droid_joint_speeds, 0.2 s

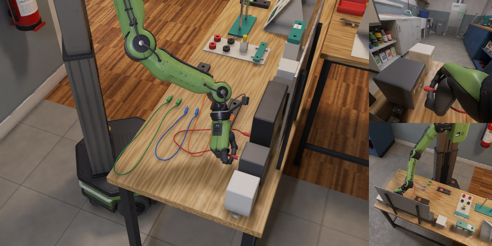R joints -1 41 59 -62 136, 334 -640 39, 36 -22 -90, -61 -79 -5, 1, tips 18 34 106, 19 57 108, 7 44 64, -10 43 57. Torso joints 865. Base. Camera -10 -1417 1042, 16 69 -71, 97 -23 0

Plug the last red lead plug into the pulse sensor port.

[0.08, -0.01, -0.11, 0.04, -0.07, 0.99, 0.000, 0.000, 0.000, 0.000, 0.000, 0.000, 0.000, 0.000, 0.000, 0.000, 0.000, 0.000, 0.000, 0.000, 0.000, 0.00]
